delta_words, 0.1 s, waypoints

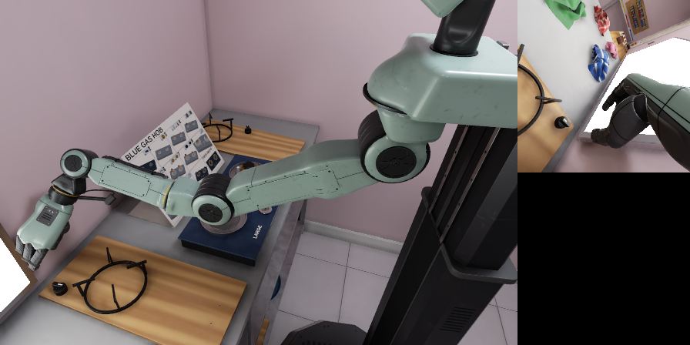R -539 692 554, -46 88 7, -18 -2 -98, 28, tips 19 24 149, 19 89 150, 8 52 90, -13 48 80. Base. Camera 865, 1 61 80, 100 -1 0

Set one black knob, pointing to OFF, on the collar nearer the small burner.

R down 20 tipaway 0 open 1t500500500i500500500m500500500r500501500 B500500500
